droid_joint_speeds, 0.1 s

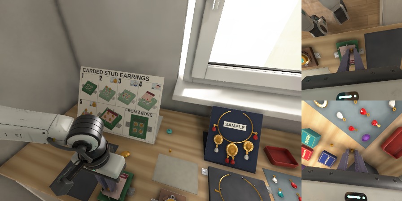R joints 109 112 -116 101 -107 81 -105, 251 -637 18, 2 -14 -99, 99 12 0, 21. L joints 102 30 -115 121 -90 69 -115, 349 105 39, 0 0 -100, 40 92 0, 15. Torso joints 282. Base. Camera 157 -10 516, 80 -9 -60, -11 -99 0

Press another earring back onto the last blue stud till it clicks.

[-0.01, 0.03, 0.00, 0.02, -0.01, -0.01, -0.01, 0.84, 0.00, 0.00, 0.00, 0.01, 0.00, 0.00, 0.01, 0.89, 0.000, 0.000, 0.000, 0.00]
